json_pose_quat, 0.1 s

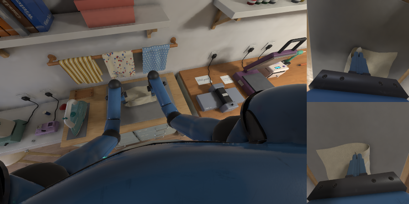R 558 -122 924, 0 0 -100, -100 -8 0, 2. L 540 129 924, 0 0 -100, 100 8 0, 2. Base. Camera 94 -15 1663, 47 -11 -88, -23 -97 0
{"right": {"position": [0.558, -0.122, 0.924], "rotation": [0.001, -0.735, 0.678, 0.001], "gripper": 0.002}, "left": {"position": [0.540, 0.129, 0.924], "rotation": [0.001, -0.677, -0.736, 0.002], "gripper": 0.002}, "base": [0.000, 0.000, 0.000]}

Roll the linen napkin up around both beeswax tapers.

{"right": {"position": [0.563, -0.122, 0.921], "gripper": 0.003}, "left": {"position": [0.545, 0.129, 0.920], "gripper": 0.003}}
